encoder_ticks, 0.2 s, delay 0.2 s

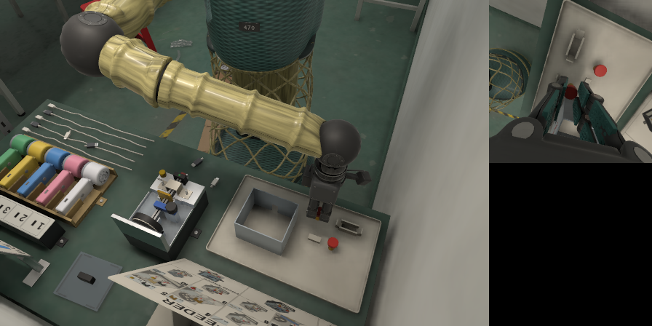R joints 100 4 75 91 99 76 4, 701 240 86, 0 0 -100, 99 -17 0, 21. Torso joints 610. Base. Camera 1140 167 815, -59 -13 -79, -17 98 -4
3190,2093,2902,3079,3171,2907,2097,21,610,0,0,2048

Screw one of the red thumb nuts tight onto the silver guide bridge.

3239,2195,2961,3162,3205,2977,1751,11,609,0,0,2048
